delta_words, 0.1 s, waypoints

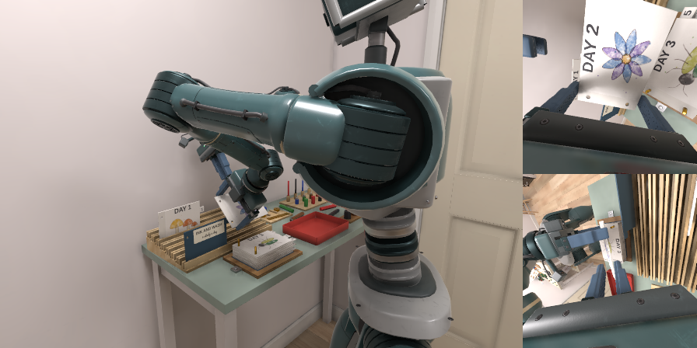R -111 215 928, 43 82 -38, -61 57 54, 17. L -91 298 839, -52 71 48, 52 71 -48, 104. Base. Camera 452, 0 23 97, 100 1 0

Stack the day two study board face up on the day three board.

R left 55 down 11 near 5 tipaway 10 tipleft 12 L right 38 down 29 near 18 tipnear 16 cw 3 tipright 21 close 9 B500500500
